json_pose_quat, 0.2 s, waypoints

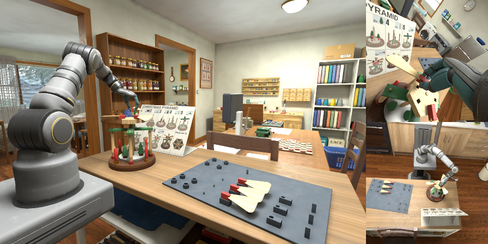R 526 192 1106, 14 -5 -99, 41 -91 10, 8, tips 12 29 105, 20 50 105, 5 50 106. Base. Camera -138 -523 1190, 84 53 -16, 53 -85 0
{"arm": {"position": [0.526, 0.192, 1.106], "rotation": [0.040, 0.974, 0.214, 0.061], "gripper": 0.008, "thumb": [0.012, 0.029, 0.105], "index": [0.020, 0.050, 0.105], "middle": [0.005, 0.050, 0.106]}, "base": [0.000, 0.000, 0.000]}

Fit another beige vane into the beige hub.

{"arm": {"position": [0.527, 0.190, 1.104], "rotation": [0.025, 0.971, 0.226, 0.079], "gripper": 0.000, "thumb": [0.013, 0.037, 0.103], "index": [0.019, 0.047, 0.104], "middle": [0.005, 0.047, 0.105]}}
